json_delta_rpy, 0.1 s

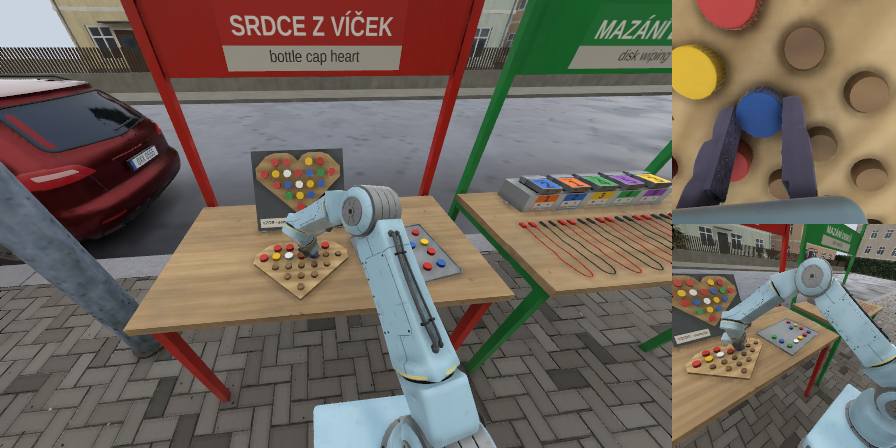R 638 193 31, 24 -25 -94, -71 -71 1, 30. Base. Camera 26 176 658, 78 -8 -62, -10 -100 0

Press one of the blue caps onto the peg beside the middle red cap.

{"arm": {"rotation": {"roll": 0.1, "pitch": -0.1, "yaw": -0.1}, "grip": 0.00}}
